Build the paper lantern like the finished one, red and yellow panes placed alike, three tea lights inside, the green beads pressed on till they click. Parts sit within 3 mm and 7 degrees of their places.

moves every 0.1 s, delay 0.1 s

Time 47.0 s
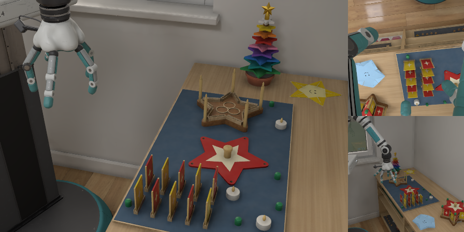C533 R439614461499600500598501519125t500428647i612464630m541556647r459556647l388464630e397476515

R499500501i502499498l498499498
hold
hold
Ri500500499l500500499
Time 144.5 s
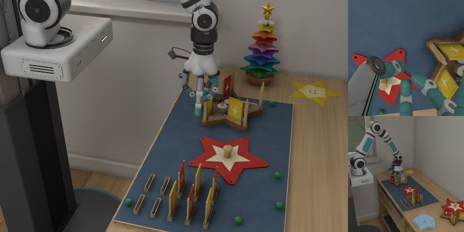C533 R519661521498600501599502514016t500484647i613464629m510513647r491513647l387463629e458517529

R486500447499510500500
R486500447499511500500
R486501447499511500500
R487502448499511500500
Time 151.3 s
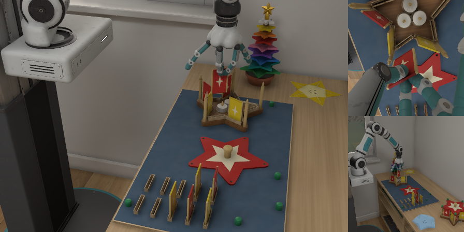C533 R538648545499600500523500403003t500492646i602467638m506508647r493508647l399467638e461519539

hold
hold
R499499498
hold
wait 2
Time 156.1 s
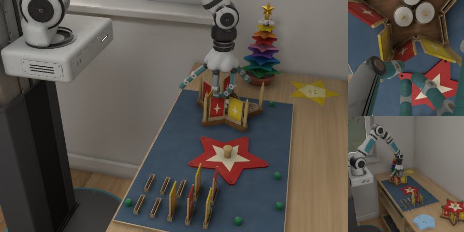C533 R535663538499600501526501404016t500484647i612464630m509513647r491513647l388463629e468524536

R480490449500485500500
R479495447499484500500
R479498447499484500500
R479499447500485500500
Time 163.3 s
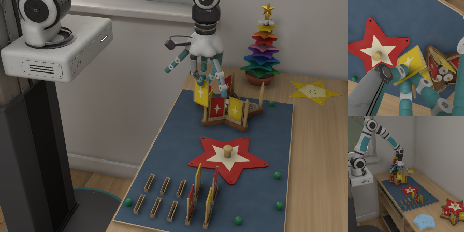C533 R523644526499600499564501577003t500492647i607465635m506508649r493508647l399467638e449512533

R514499552501482499500
R514500552501482500500
R514501552501482500500
R514502553501482500500
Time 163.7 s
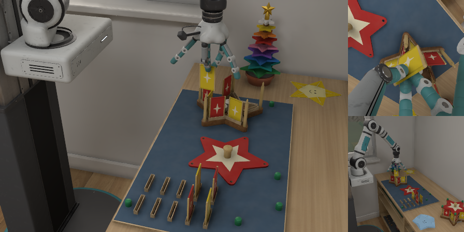C533 R529644549499600500540501592003t500492647i607465635m506508649r493508647l399467638e453514541

R514502552501482500500
R513503550501482500500t500505497r504497497
R510505541501485499500
R507507530501489499500
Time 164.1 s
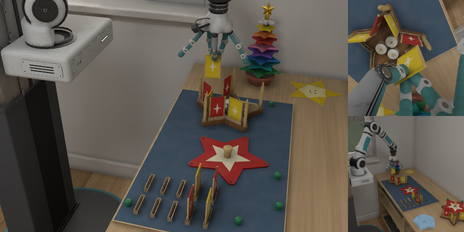C533 R535646570499600500516501599003t500492647i607465635m506508649r494509647l399467638e459519549

R503504515
R500501504501498500500r503496498
hold
hold
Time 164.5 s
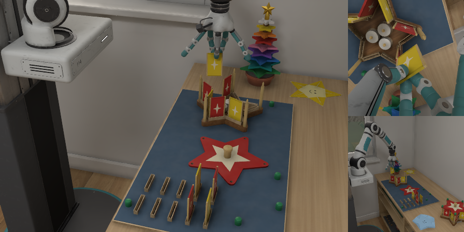C533 R536648574499600500510500599003t500492647i607465635m506508649r493509647l399467638e461520551

hold
hold
R499499498
hold
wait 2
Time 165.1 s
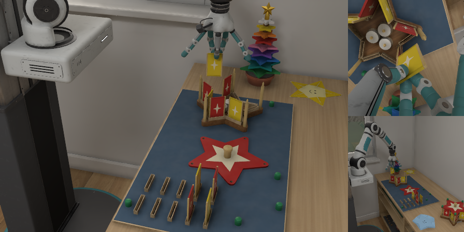C533 R536648574499600501510500599003t500492647i607465635m507508649r493509647l399467638e461520551

R497500498501502500500t500504498r504496497
R497503497502504501500
R497506497502503501500
R498511499
R498522500
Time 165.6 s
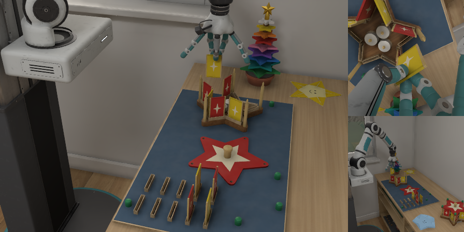C533 R536650573498600503514497599003t500492647i607465635m507508649r494509647l399467638e462521550

R499533500
R499538499
R499536499
R498526499
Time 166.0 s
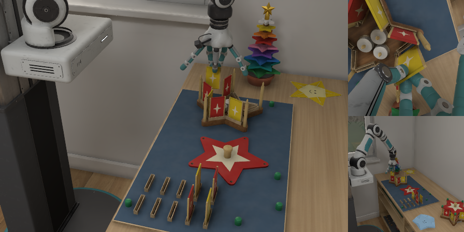C533 R536664573498600503514498599003t500492647i607465635m507508649r494509647l399467638e470528553

R498516500
R499509500500497500500
R499506500500494500500
R499504499500495499500
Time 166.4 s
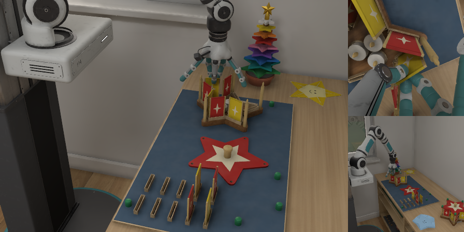C533 R536671573498600503511498599003t500492647i607465635m507508649r494509647l399467638e473531554

R498503499
hold
hold
hold
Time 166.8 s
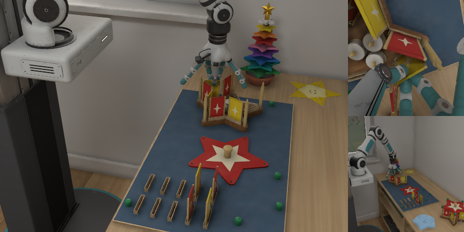C533 R536673573498600502508498600003t500492647i607465635m506508649r494509647l399467638e474531554

R499499500
R499499501
hold
Rt500503498m498496497r502497498
Rt500501499m499499499r501499499
Rt500499500m500501500r500501500
Rm500501500r500501500
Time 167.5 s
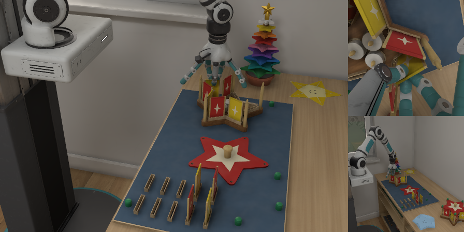C533 R536673574498600502508498600006t500491647i607465635m507509649r493510647l399467638e474531554

Rt500499500m501501500r500501500
Rt500499500m501501500r499501500
Rt500497500m502502500r498503500
Rt500497500m502502500r499502500
Ri502499498m501502499r500500499l495498497
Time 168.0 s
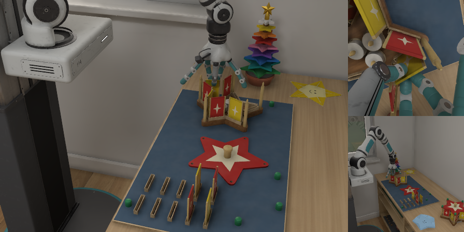C533 R536673574498600502508498600010t500488647i607465635m509511649r491511647l399467638e474531554

Ri504499496m500500499l493498495
Rm499500499l493497494
Rt500497500m501502499r499502500l493498495
Ri507498494l495498496
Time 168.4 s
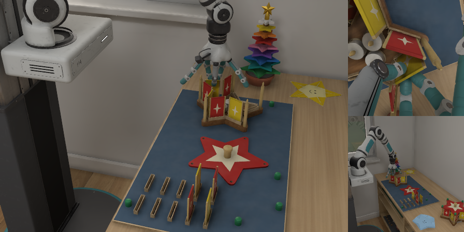C533 R536673574498600502508498600011t500487647i607465635m508511647r492511646l391465632e474531554

hold
Rl499499499
Ri503499497l499500499
hold
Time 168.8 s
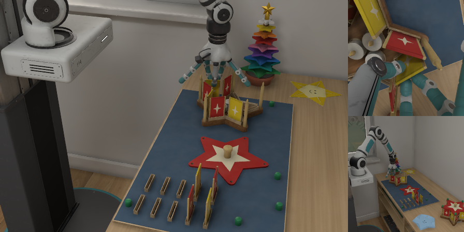C533 R536673574498600502508498600016t500484647i612464630m510513647r491513647l388463630e474531554

hold
Ri502499498
R499492499
R499481499500501500500
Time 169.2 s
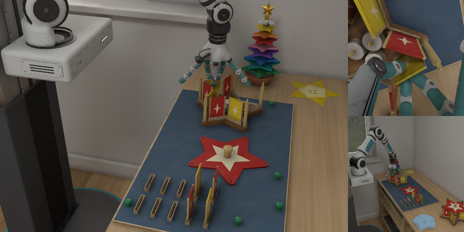C533 R536672574498600502508498600016t500484647i612464630m510513647r491513647l387464629e473531554

R497472490500505500500i501500499
R494470476500512501500
R492474462500516501500
R491481453500518500500
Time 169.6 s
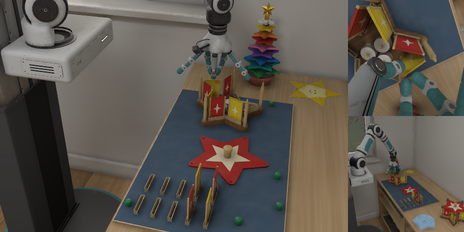C533 R534660565498600503523498597016t500484647i613464629m510513647r491513647l387464629e466524548

R490487450499519500500
R489491449499519501500
R488493448499519501500
R489495447499519500500
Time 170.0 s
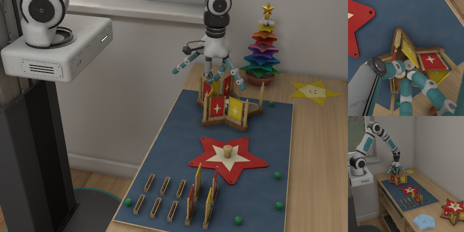C533 R530656543498600503550499587016t500484647i613464629m510513647r491513647l387464629e461519538

R489496447499518500500
R488497448499518501500
R489498448499519500500
R489499448499519500500
